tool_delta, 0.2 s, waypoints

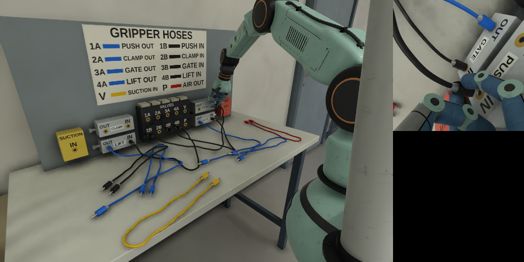R 105 283 1053, -18 96 22, -60 -29 75, 21, tips 0 28 99, 14 4 144, -11 4 142. Base. Camera 413, 0 37 93, 100 1 0

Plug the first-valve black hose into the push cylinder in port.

R499503503500500500485t500500501i485498492m513499494
